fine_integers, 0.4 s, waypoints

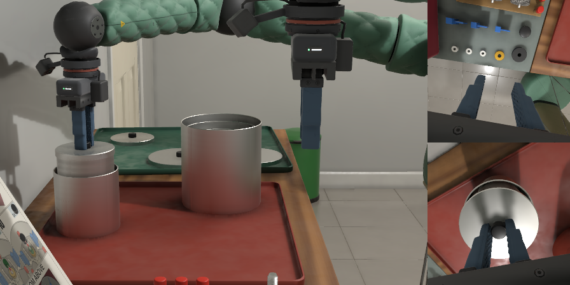R 843 231 171, 0 0 -100, -17 -99 0, 20. L 451 636 287, 0 0 -100, 1 -100 0, 38. Base. Camera 486 1470 479, 9 -97 -24, -100 -9 0
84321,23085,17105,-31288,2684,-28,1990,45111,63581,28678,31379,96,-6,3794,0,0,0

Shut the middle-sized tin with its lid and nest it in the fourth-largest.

84322,23102,12580,-31285,2669,-26,53,45107,63560,28686,31373,95,-7,3793,-3,-3,1
